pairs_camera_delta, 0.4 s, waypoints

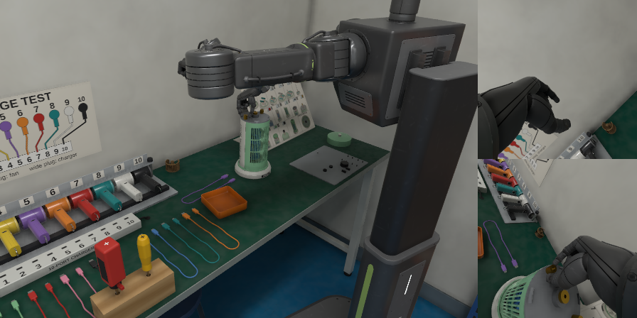R 25 -169 1407, -1 88 47, -95 -16 27, 10, tips 13 22 105, 14 53 106, 6 38 63, -9 34 57, -18 34 50. L -152 -246 1181, -26 63 73, 51 74 -45, 23, tips 13 -15 104, 13 -64 105, 6 -37 62, -8 -33 55, -18 -33 50. Base. Camera 1582, 2 -88 -48

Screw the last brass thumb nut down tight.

R: position x=+0 y=+0 z=+1 grip=-10 thumb thumb_x=-10 thumb_y=+7 thumb_z=+0 index index_x=+10 index_y=-7 index_z=-1 middle middle_x=+0 middle_y=+0 middle_z=+0 ring ring_x=+0 ring_y=+0 ring_z=-1 little little_x=+0 little_y=+0 little_z=+0 | L: position x=+0 y=+0 z=+1 rotation rx=+0.0 ry=+0.0 rz=+0.0 grip=+1 thumb thumb_x=+0 thumb_y=+0 thumb_z=+0 index index_x=+0 index_y=+0 index_z=+0 middle middle_x=+0 middle_y=+0 middle_z=+0 ring ring_x=+0 ring_y=+0 ring_z=+0 little little_x=+0 little_y=+0 little_z=-1 | base forward=+0 left=+0 turn_left=+0.0
